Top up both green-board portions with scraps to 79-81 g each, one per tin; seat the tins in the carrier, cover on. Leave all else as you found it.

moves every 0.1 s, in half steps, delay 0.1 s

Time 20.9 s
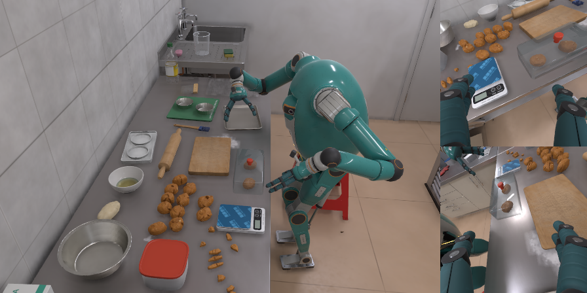C534 R523726658506563423406528517126t500425646i512574647m488574647e562729749 L555729534429566526550522583126t500575645i512426647m488426647e663718537

hold
R500490500e499480510 L500492500
R500470500500500503500e500444525 L500474500500500503500e503486494
R500460500e505422530 L500464500e504478487
R500470500e512428523 L500472500e503476483
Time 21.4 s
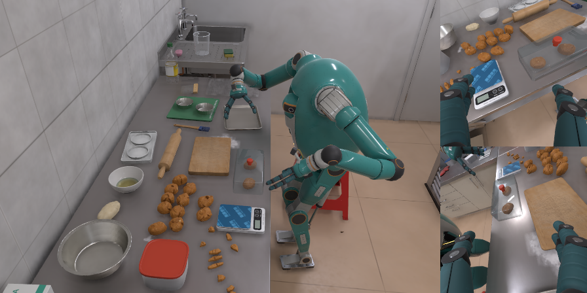C534 R523720657504564423405526516126t500425646i512574647m488574647e561719753 L555723534428564525550523583126t500575645i512426647m488426647e664715535

R500494500500500497500e511452517 L500490500500500497500e503478483
R500508500500500497500e506480511 L501502499e504486490
Re501498504 L500506500500500497500
hold
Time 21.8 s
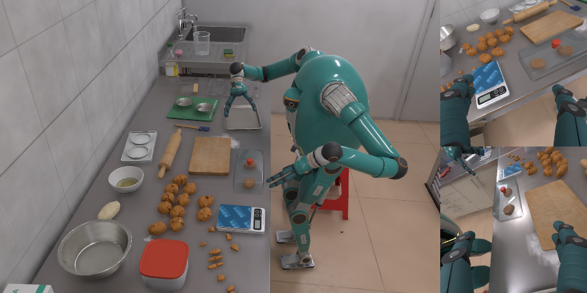C534 R523720657506564423405528516126t500425646i512574647m488574647e563712755 L555723534429566525551522583126t500575645i512426647m488426647e664712533

R499496501500500500500
hold
hold
hold
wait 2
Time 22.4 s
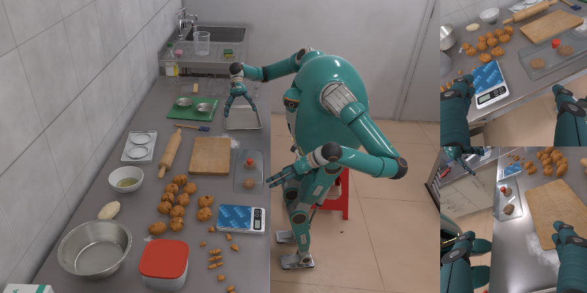C534 R523720658506564423406528516126t500425646i512574647m488574647e563712755 L555723534429566525550522583126t500575645i512426647m488426647e664712533

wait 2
R495496520500506503500t500505500i500495500m500495500 L489494494504494501500t500495500i500505500m500505500
R489494543500514506500 L476486487507488501500
R482492567501522507500t500504500i500497500m500497500 L460478481513482501500i500503500m500503500
R475488582502528510500t500508503i500494502m500494502 L447474476517476503500t500492503i500506502m500506502
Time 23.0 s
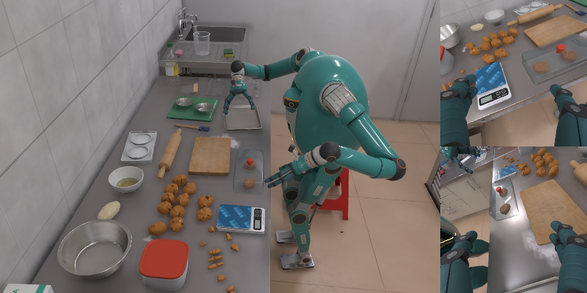C534 R520719666496564423407525526122t500430646i512569647m488569647e569711761 L549720531427564523543517588123t500570646i512431647m488431647e660713529

R473486594503532511500t500501500i500500499m500500499 L440472472518474504500t500499500i500501500m500501500
R471486598503532511500t500507502i500494501m500494501 L439470471518472504500t500493502i500507502m500507502
R473486596500532511500t500514502i500489502m500489502 L439468471518472504500t500486502i500511502m500511502
R473488596502532513500t500497498i500502499m500502499 L438468472516472504500t500503499i500498499m500498499
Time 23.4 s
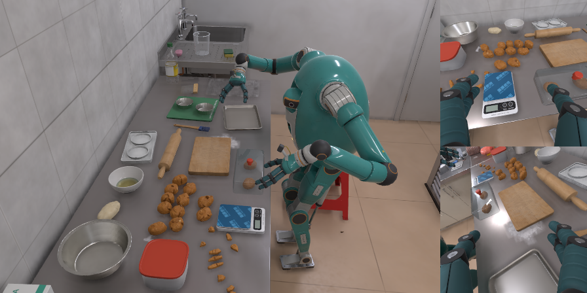C534 R514716688472564428414517548109t500437648i512564648m488564648e584706773 L536713525421559517524505597109t500563648i512437648m488437648e648713523

R477488598503534511500t500493498 L436468471510470507500
R480486598503534511500 L435468469506468508500
R482486598502534510500i500504499m500504499e565494519 L432466469502468510500
R485488598502534510500 L432466469499468510500
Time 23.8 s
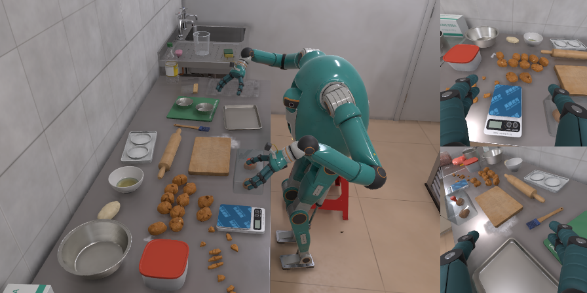C534 R509712710450562439428509569120t500431646i512568647m488568647e599702779 L521706518416554501501500600120t500569646i512432647m488432647e635712518

R488488598502534510500 L435468469499468510500e428504488
R492486599502534510500 L442468474499472510500
R495486599501534507500 L456478482499478507500
R499486598501534507500 L470486488499486504500
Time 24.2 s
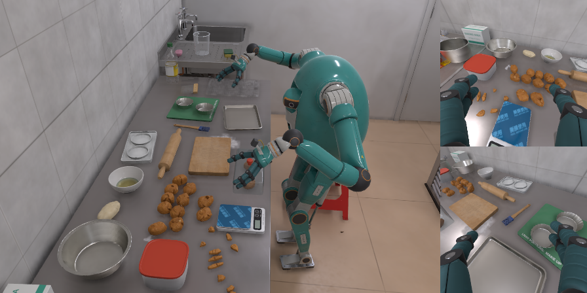C534 R507709732432558455447504585121t500430646i512569646m488569646e612702781 L508699512414548483480500598121t500570646i512432647m488432647e621713515

R502486595503534508500 L486494494500492503500
R504488590503536508500 L496498499
R505488586501536507500 L500500500500500500500
R508488583501534507500
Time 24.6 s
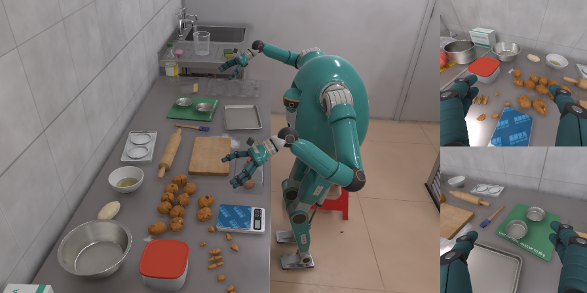C534 R508706753420555476471500596121t500430646i512569647m488569647e622704780 L506698511414547480477500597121t500570646i512432647m488432647e619712515

R509486582500534506500
R509486579500536506500
R512486576500536506500
R513486572499536504500
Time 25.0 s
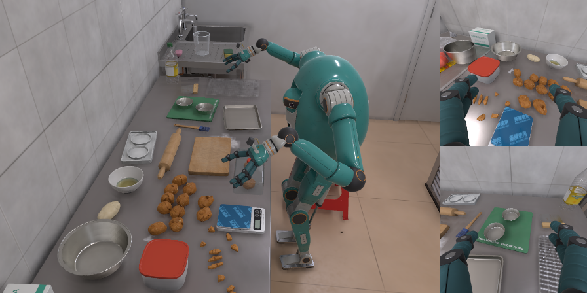C534 R510703771414551498497499600121t500430646i512569647m488569647e627706778 L506698511414547480477500597121t500570646i512432647m488432647e619712515

R515488571499536504500
R515488568500534503500
R515486565500534503500
R513488558500532503500
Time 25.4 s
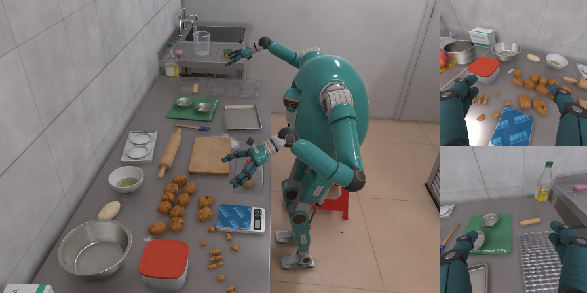C534 R514700787415548520523500597121t500430646i512569647m488569647e628708777 L506698511414547480477500597121t500570646i512432647m488432647e619712515

R510490544500524503500
R506494528500516503500
R503498514
R501500504
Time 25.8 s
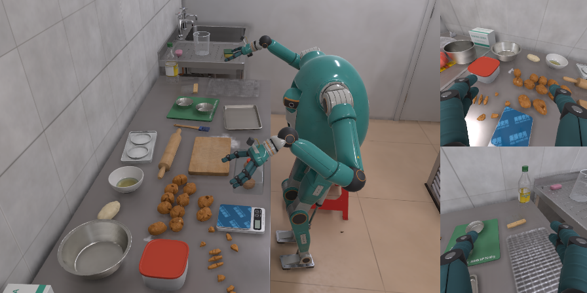C534 R515699794417547531536501593121t500430646i512569647m488569647e628709776 L506699511414547480477500597121t500570646i512432647m488432647e619712515

hold
hold
L503506508500506500500t500491500i500508500m500508500
L504510518500514497500t500487500i500512500m500512500
L509516528499524496500i500511500m500511500
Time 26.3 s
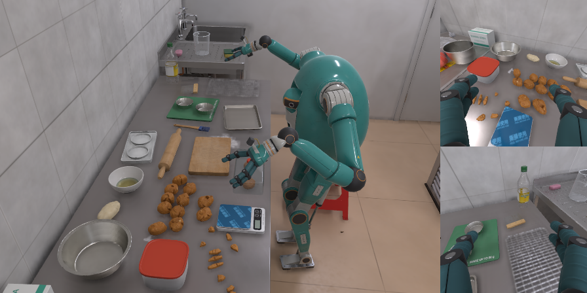C534 R515699794417547531536500593121t500430646i512569647m488569647e628709776 L507699513414547483480500598113t500566646i512436647m488436647e620712515

L509520537500530497500t500493500i500511500m500511500
L512524542501532496500t500496500i500511500m500511500
L513524544500534494500t500496500i500511500m500511500
L513522547499534496500t500495500i500511500m500511500
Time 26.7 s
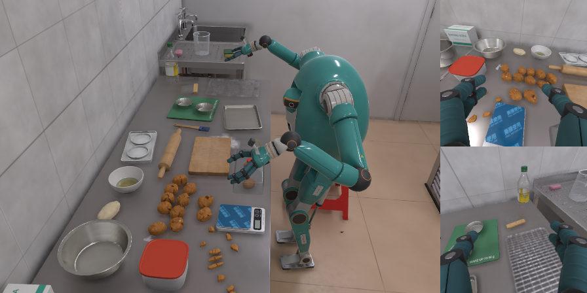C534 R515699794417547531535500593121t500430646i512569647m488569647e628709776 L509704521414550502503501600089t500556646i512449647m488449647e625711515

L513522547500534497500t500493500i500512500m500512500
L515524548500536497500t500492500i500512500m500512500
L515524551499536496500t500491500i500512500m500512500
L517524554499534496500t500491500i500505500m500505500
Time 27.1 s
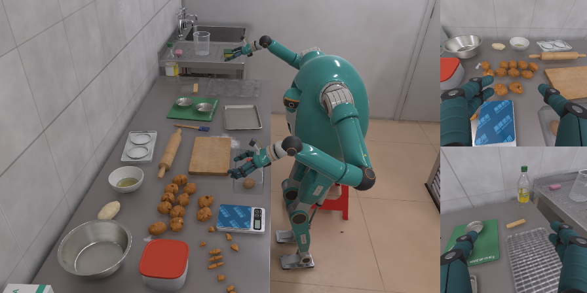C534 R515699794417547531535500593121t500430646i512569647m488569647e628709776 L512709532418552524529501596069t500548646i512463647m488463647e628711515

L519524555499534496500t500491500i500505500m500505500e499508504
L520524556499534496500t500491500
L520524559499536496500t500498499i500504499m500504499
L523524562499536496500t500486497i500512497m500512497
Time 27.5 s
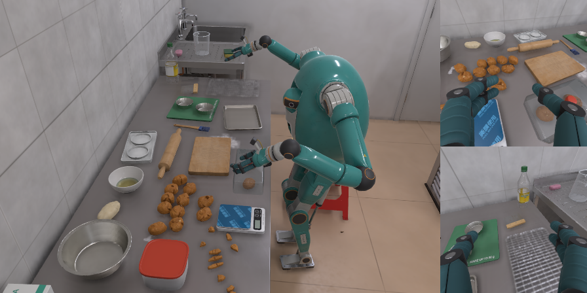C534 R515699794417547531535500593121t500430646i512569647m488569647e628709776 L517715545429555543552501585053t500538646i512468647m488468647e627712516

L526524562499534496500t500495500i500501500m500501500
L526524562499534496500t500488498i500507499m500507499
L526524565497534497500t500501501i500494501m500494501
L529524568497534497500
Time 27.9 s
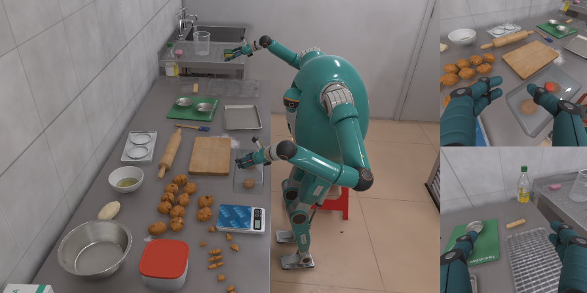C534 R515699794417547531536500593121t500430646i512569647m488569647e628709776 L523720559444558559573501569037t500529645i512474646m488474646e625713516

L532524568497534497500
L529522565497534497500
L526518559497530497500
L519514544497522497500
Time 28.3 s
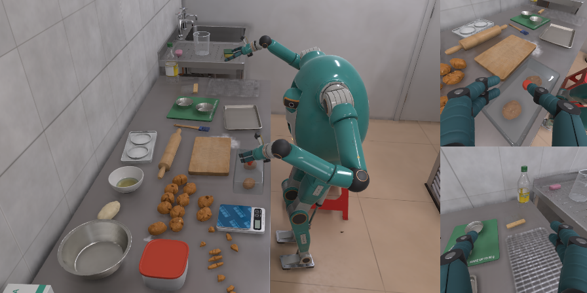C534 R515699794417547531536500593121t500430646i512569647m488569647e628709776 L530725574461560570588501548045t500532645i512469646m488469646e621714516

L512510528500514497500
L506506514501508499500
hold
hold
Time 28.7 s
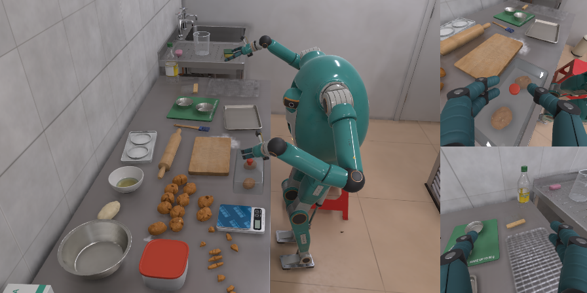C534 R515699794417547531536500593121t500430646i512569647m488569647e628709776 L532727580469561573592500539046t500532646i512469646m488469646e619714516

hold
L499514507
L494528514
L492540520
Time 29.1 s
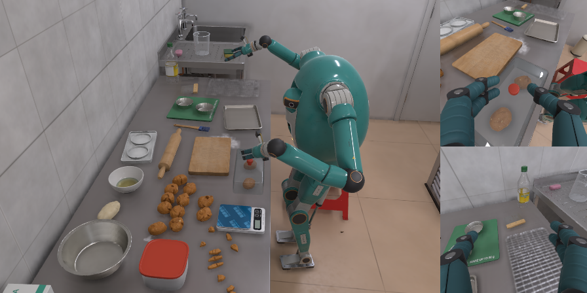C534 R515699794417547531535500593121t500430646i512569647m488569647e628709776 L532730581469561573592499539046t500532646i512469646m488469646e619716517

L492546523
L494542517
L496534510
L497528503
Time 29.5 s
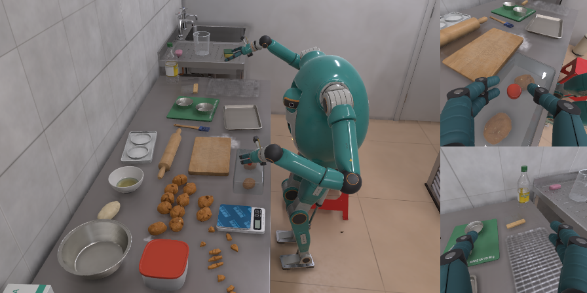C534 R515699794417547531536500593121t500430646i512569647m488569647e628709776 L531739585469561573592500540046t500532646i512469646m488469646e618720520

L500526500
hold
L500504500
hold
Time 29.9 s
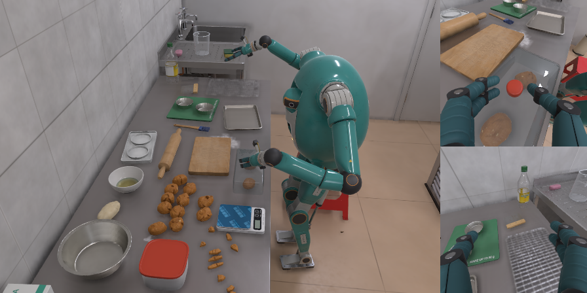C534 R515699794417547531535500593121t500430646i512569647m488569647e628709776 L530743585469561573592500540046t500532646i512469646m488469646e619721521

Lt500495500i500504500m500504500
hold
Lt500495500i500504500m500504500
Lt500495500i500504500m500504500
Lt500495500i500504500m500504500
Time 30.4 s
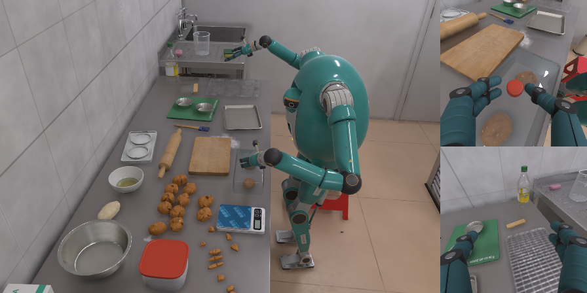C534 R515699794417547531535500593121t500430646i512569647m488569647e628709776 L530743585469561573592500540036t500526645i512473646m488473646e619721521

Lt500495500i500504500m500504500
Lt500495500i500504500m500504500
Lt500501500i500504501m500504501
Lt500502500i500504501m500504501
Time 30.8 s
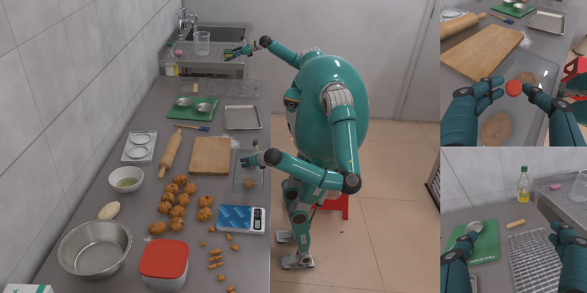C534 R515699794417547531535500593121t500430646i512569647m488569647e628709776 L530743585469561573592500540027t500522646i512478647m488478647e619721521

Li500504500m500504500
Lt500501500i500506500m500506500
Li500506500m500506500
Li500505500m500502500
Li500506500m500499500
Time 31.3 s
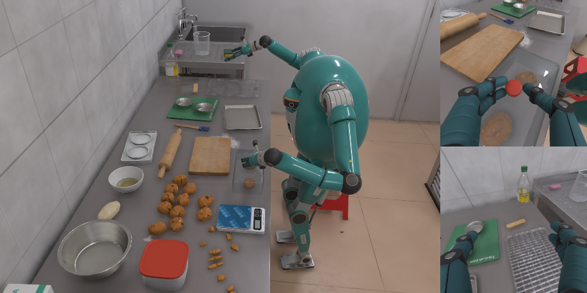C534 R515699794417547531535500593121t500430646i512569647m488569647e628709776 L530743585469561573592500540024t500524646i512484647m488483647e619721521

Li500506500
Lt500496499i500503499m500504499
Lt500490497i500506497m500509497
Lt500488496i500506496m500510497
Lt500488496i500507496
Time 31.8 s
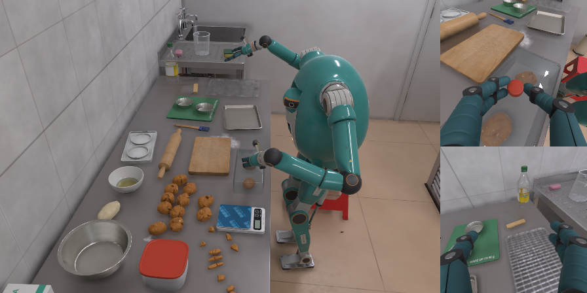C534 R515699794417547531535500593121t500430646i512569647m488569647e628709776 L531743585469561573592500540020t500523645i512486647m488485646e619721521

Lt500487496i500509496m500509497
L500492500t500486495i500511496m500511496
L500478500
L500464500t500486495
L500456500
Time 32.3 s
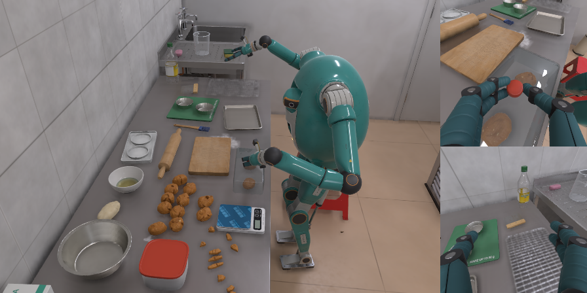C534 R515699794417547531535500593121t500430646i512569647m488569647e628709776 L530740585469561573592500540019t500522645i512487646m488485646e618720520

L500450500t500484494i500513495m500512495e484486490
L500442500t500482493i500514495m500514495e483484489
L500446500500500500500t500480492i500515494m500516494
L500458500m500515494
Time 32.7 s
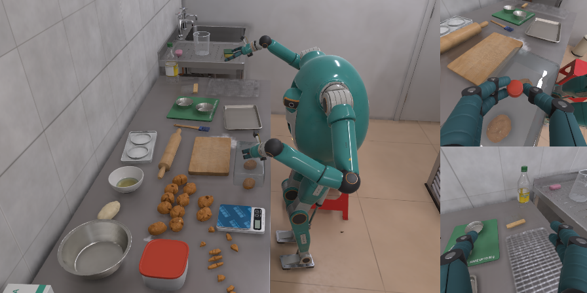C534 R515698794417547531535500593121t500430646i512569647m488569647e628709776 L530728585469561573592500540018t500522645i512487646m488486646e615716517

L500474500
hold
L500498500
hold
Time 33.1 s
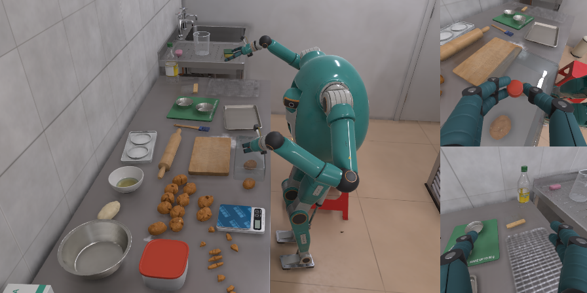C534 R515699794417547531536500593121t500430646i512569647m488569647e628709776 L530724585469561573592500540018t500522645i512487646m488486646e614714516

hold
L483500514
L461500531
L440500547
L426502561
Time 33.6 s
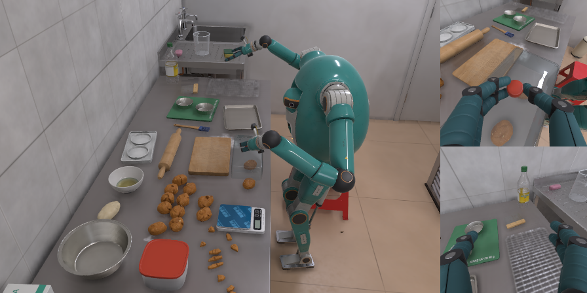C534 R515699794417547531536500593121t500430646i512569647m488569647e628709776 L525724590469561573592500540018t500522645i512487646m488486646e603715518

L419502569
L419502569
L419502569e406512553
L417500570500498500500e410510560
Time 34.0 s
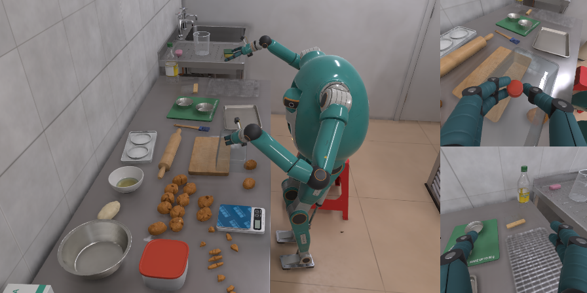C534 R515699794417547531536500593121t500430646i512569647m488569647e628709776 L507725605469561573592499539018t500522645i512487646m488486646e582718528

L419500569e414504562
L423504564
R500500500 L438520551
L455530537
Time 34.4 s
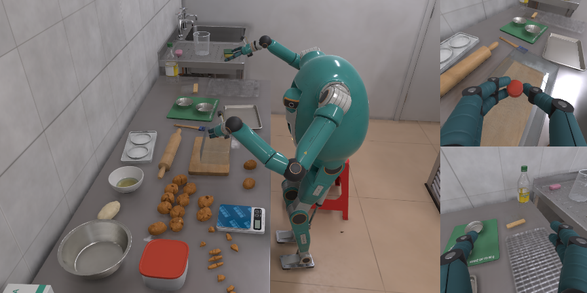C534 R515699794417547531536500593121t500430646i512569647m488569647e628709776 L490726620469562572592499540018t500522645i512487646m488486646e565718541

L475542520
L489546509
L497538503
L500526500
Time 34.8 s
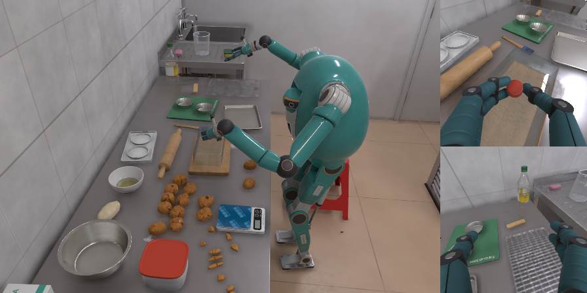C534 R515699794417547531536500593121t500430646i512569647m488569647e628709776 L485735624469562572592499540018t500522645i512487646m488486646e565721545

hold
L500504500
hold
hold
Lt500484494i500511496m500511496
